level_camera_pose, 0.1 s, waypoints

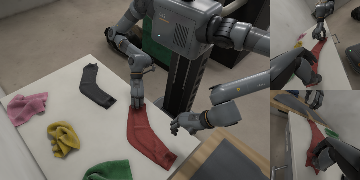R 23 810 640, 1 100 -9, -2 -8 -100, 5, tips 19 44 117, 25 62 122, 6 69 123, -15 71 121. L 204 710 420, 0 100 0, 92 0 -40, 43, tips 16 -17 124, 26 -76 125, 6 -77 125, -15 -77 121. Base. Camera 953, 0 74 67, 100 0 0
R506702410501600491498492400005t500500500i500500500m500500500r500500500 L551677355500600500592500460043t500500500i500500500m500500500r500500500 B500500500

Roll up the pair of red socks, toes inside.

R506703410501600491498491400010t498481507i500509503m500504503r500499500 L551678355500600500592500460043m500499500
